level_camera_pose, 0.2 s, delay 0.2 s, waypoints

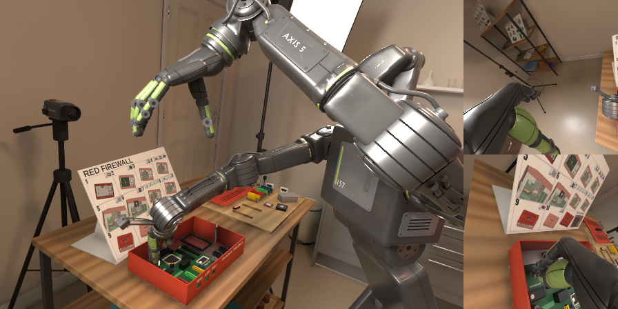R -168 519 722, 1 100 0, -33 0 94, 0, tips 13 41 125, 23 47 124, 6 50 124, -10 41 62, -21 40 56. L -85 90 478, 0 100 0, 97 0 24, 96, tips 15 12 123, 21 -106 124, 4 -106 125, -13 -107 122, -28 -104 102. Base. Camera 568, 3 25 97, 99 -11 0
R458630430501600500467500594000t500500500i500500500m500500500r500500500l500500500 L479523369500600500597500524096t500500500i500500500m500500500r500500500l500500500 B500500500

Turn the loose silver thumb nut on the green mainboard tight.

R458631430501600500465501594000t502506498i500500499m500498500l500500499
